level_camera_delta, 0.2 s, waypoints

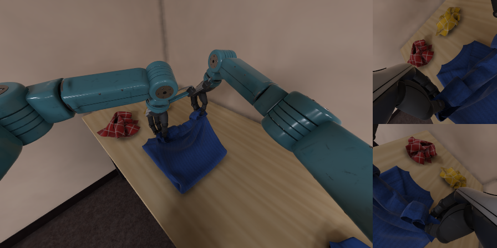R 63 349 500, 16 97 -17, -67 24 71, 4, tips 17 40 123, 22 59 125, 4 59 125. L -84 349 362, 16 97 -18, 66 -24 -71, 2, tips 16 -40 123, 19 -58 125, 4 -57 124. Base. Head 0 40. Camera 1344, 0 64 77, 100 0 0

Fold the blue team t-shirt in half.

R501500499500500500496t501521490i499484494m501492496 L501500499500500500498t502479491i500517493m501507497
